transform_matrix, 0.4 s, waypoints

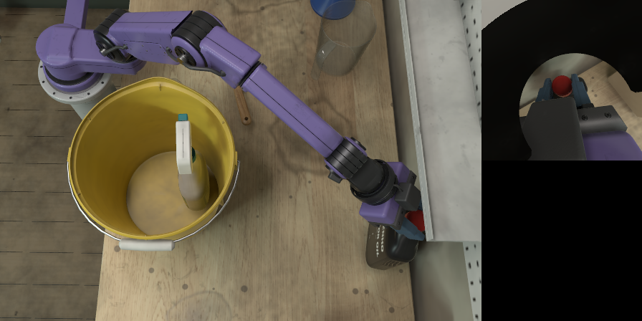R 670 -364 223, 69 -28 -67, -37 -93 0, 38. Camera 370 -527 1001, 0 32 -95, 100 1 1
matrix: 0.619 -0.373 0.691 0.670 -0.246 -0.928 -0.280 -0.364 0.745 0.003 -0.667 0.223; gripper: 0.038

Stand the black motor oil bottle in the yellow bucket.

matrix: 0.627 -0.371 0.685 0.649 -0.249 -0.929 -0.275 -0.364 0.738 0.002 -0.674 0.240; gripper: 0.000
